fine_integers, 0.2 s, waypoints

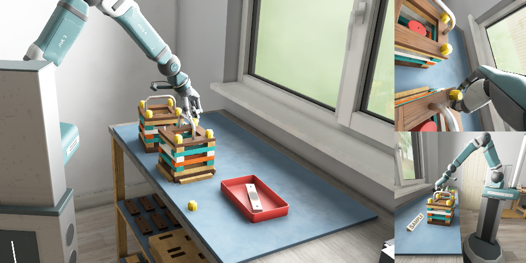R 372 -448 175, -25 -23 -94, 88 -46 -12, 13, tips 15 26 125, 15 66 126, 6 43 74. Base. Camera -1036 -507 714, 92 3 -38, 4 -100 3
37222,-44844,17478,25819,15909,-5187,1342,1452,2622,12508,1481,6594,12623,637,4334,7407,0,0,0

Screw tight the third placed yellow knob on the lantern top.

37189,-45056,17394,29577,12058,-2439,0,1652,3722,12208,1681,5394,12323,637,4334,7307,2,-2,-2
